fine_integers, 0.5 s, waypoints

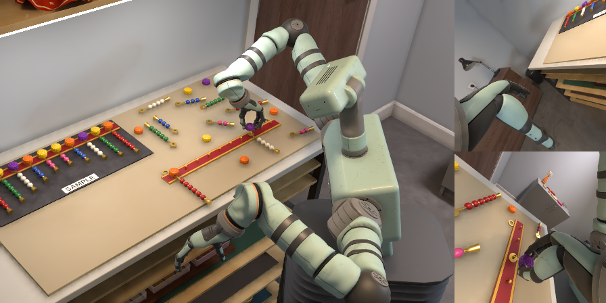R 354 -325 66, 1 1 -100, -93 -38 -1, 22, tips 13 22 104, 18 57 105, 3 57 105. L 475 373 182, 0 0 -100, -96 -29 0, 81, tips 13 10 103, 18 -89 104, 3 -90 105. Base. Camera 485 1325 1227, -3 -79 -61, -100 -3 9
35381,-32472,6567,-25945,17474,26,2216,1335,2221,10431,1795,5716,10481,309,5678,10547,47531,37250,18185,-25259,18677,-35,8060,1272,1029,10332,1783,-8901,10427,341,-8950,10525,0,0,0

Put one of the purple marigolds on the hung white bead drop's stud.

34433,-34503,5613,-25163,18877,55,769,1237,3222,10230,1767,5250,10365,331,5255,10346,47580,37290,18145,-25263,18672,-25,8060,1271,1029,10332,1784,-8901,10427,341,-8950,10525,1,9,3
